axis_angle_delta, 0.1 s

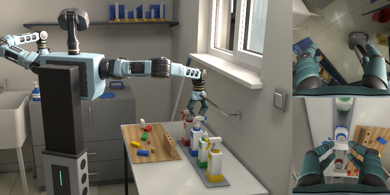R 249 -642 259, 1 0 -100, -55 83 0, 32, tips 19 -24 131, 19 24 131, -19 24 131, -19 -24 131. L 341 409 436, 0 0 -100, 0 -100 0, 112, tips 19 66 131, 19 -66 131, -19 -66 131, -19 66 131. Base. Camera -1424 -888 840, 91 30 -28, 31 -95 0

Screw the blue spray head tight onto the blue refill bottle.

right position: 0.0 0.0 0.0; rotation: 0.00 0.00 1.00 36.0; gripper: 3.1; thumb: 0.0 0.0 0.0; index: 0.0 0.0 0.0; middle: 0.0 0.0 0.0; ring: 0.0 0.0 0.0
left position: 0.0 0.0 0.0; rotation: -0.29 -0.96 -0.02 0.1
